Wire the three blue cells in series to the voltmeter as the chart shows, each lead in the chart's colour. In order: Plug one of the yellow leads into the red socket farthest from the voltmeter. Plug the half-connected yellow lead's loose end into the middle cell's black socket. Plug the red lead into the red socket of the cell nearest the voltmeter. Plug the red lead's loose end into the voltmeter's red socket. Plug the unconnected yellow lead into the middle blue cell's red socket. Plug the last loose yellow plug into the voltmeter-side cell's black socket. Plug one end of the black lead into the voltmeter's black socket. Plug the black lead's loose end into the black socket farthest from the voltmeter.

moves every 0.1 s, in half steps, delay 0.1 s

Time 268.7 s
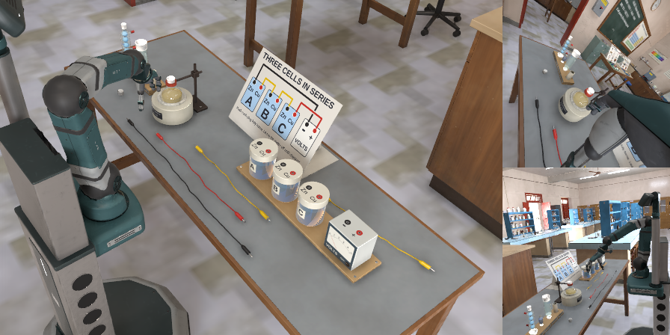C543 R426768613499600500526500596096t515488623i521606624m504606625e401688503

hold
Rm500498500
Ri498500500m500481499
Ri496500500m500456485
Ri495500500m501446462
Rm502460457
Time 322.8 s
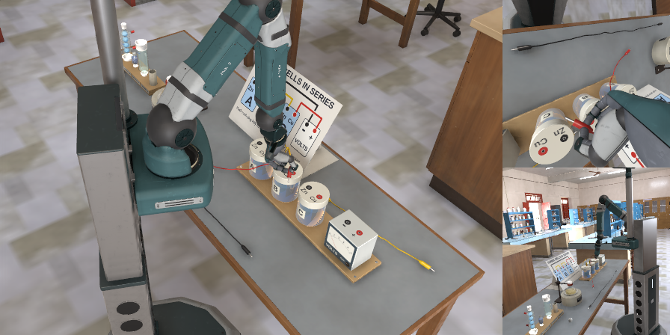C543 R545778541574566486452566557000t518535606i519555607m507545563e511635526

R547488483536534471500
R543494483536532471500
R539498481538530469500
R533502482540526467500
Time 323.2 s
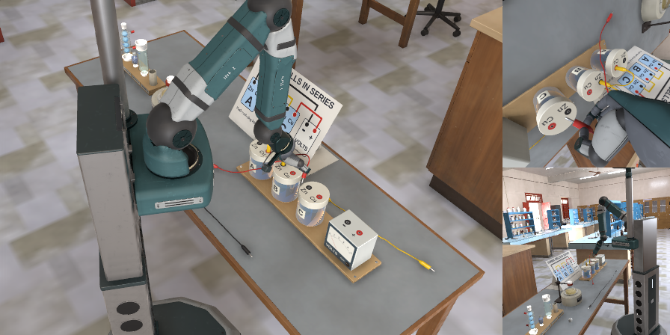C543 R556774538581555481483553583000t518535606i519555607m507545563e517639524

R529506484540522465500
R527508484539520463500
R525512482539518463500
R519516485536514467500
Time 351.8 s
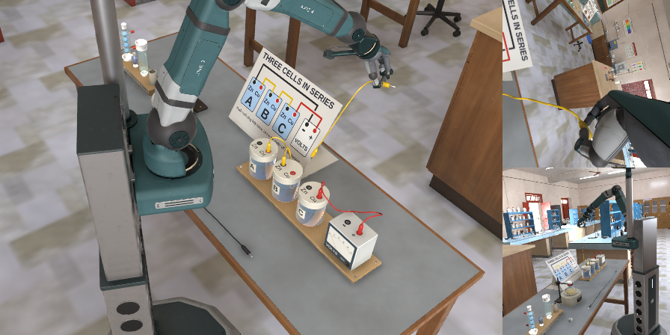C543 R597702548538589474556500583001t518534606i518556608m506545563e490616502

R476470522500494500500t500511495i502489493
R487484513t500509495i502490493
Rt500505497i502494496
Ri501494496
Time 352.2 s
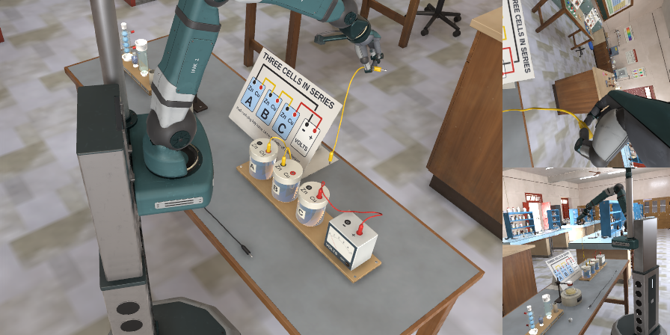C543 R591694554539589476551500586001t517534606i518556608m506545563e485614501

Rt500505498
hold
hold
hold
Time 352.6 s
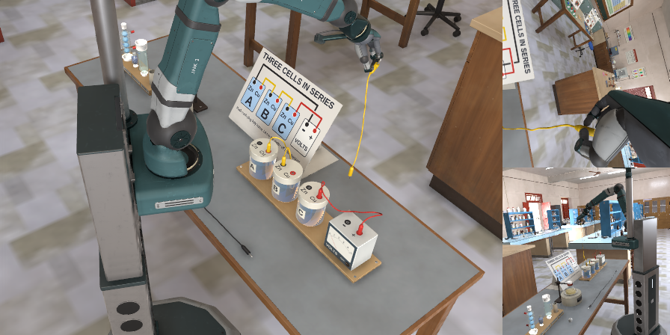C543 R590694554539589476551500586001t517534607i519556607m506545563e485614501

hold
hold
hold
hold
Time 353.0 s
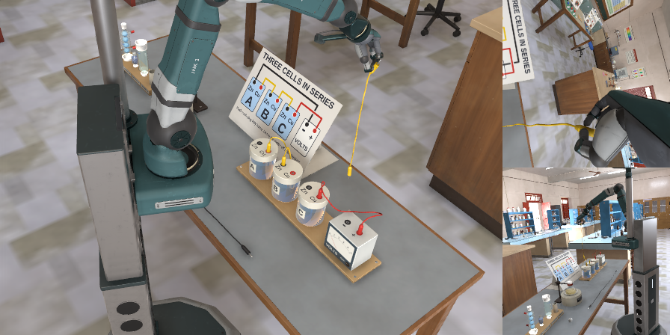C543 R590694554539589476551500586002t517534607i519556607m506545563e485614501

hold
hold
hold
hold
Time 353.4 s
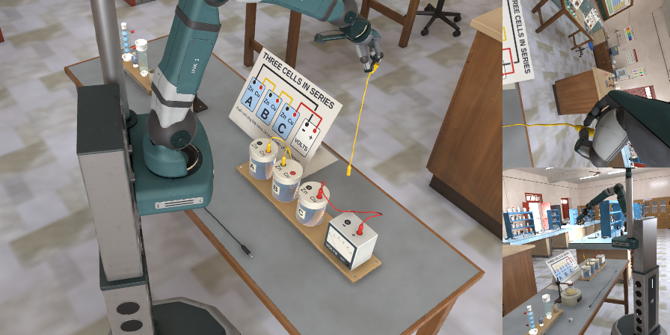C543 R590694554539589476551500586002t517534607i519556607m506545563e485614501

R500490500e500492500
R500474500e500476500
R500460500e500462500
R500452500e498458500
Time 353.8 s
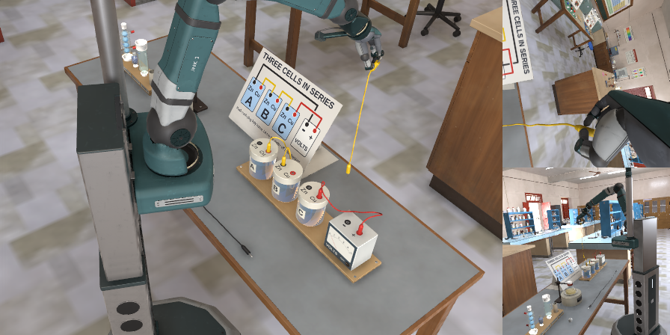C543 R591691554539589476551500586002t517534607i519556607m506545563e485612501

R500450500t501506496i501495498e498458498
R500456500e498458500
R500468500e502460502
R500486500e504472502
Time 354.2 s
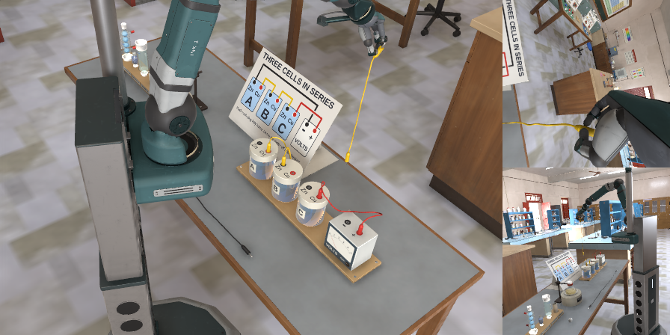C543 R591680555539589477551500586001t518534606i519556608m506545563e484603501

hold
hold
hold
hold
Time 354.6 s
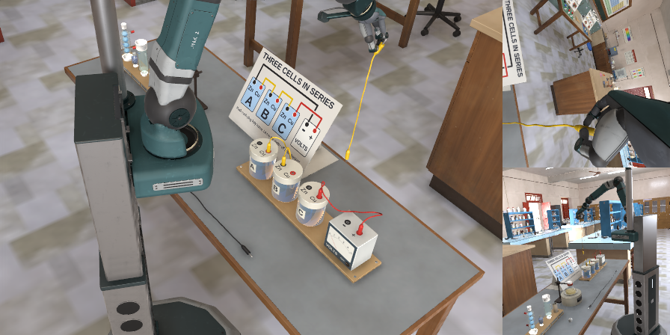C543 R591679555539589476551500586001t518534606i519556608m506545563e485599501

R496498498
R479500493498500504500
R459504489497500508500
R433506483495498512500
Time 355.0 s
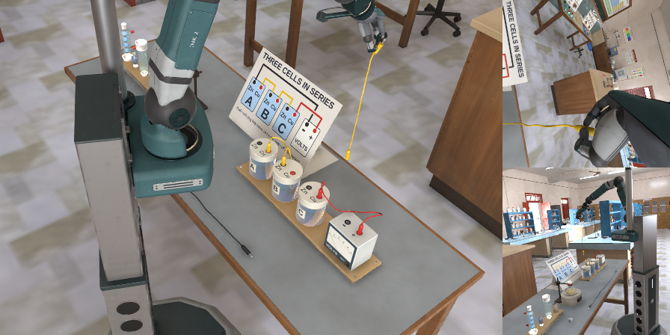C543 R589679554538589476551501586001t518534606i519556608m506545563e484599501

R414506476493498517500
R402508473493498519500t500506497
R398510475493498519500t500507496i501493496
R396510482491496519500t500509495i501491495
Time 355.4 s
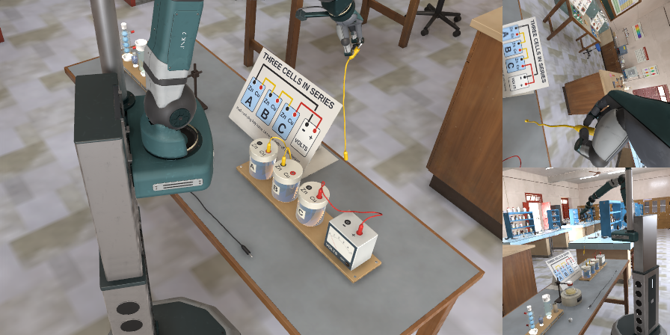C543 R571681549529592473549510586001t518534606i519556608m506545563e473596495

R395512488491492521500t501510494i502490494
R395514496489490519500t501512494i502489493
R394514506491486519500t502513493i503488492
R393516518491482517500
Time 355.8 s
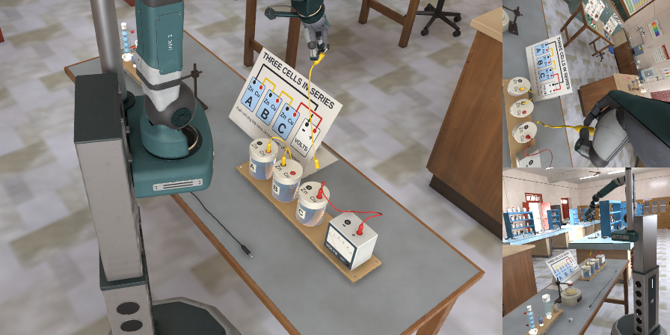C543 R548683545519593468542522588001t517534606i518556608m506545563e461596488

R396518528491478515500t502514492i503486492
R399522540493474513500t501514492
R402528551493472511500
R404530561493468509500
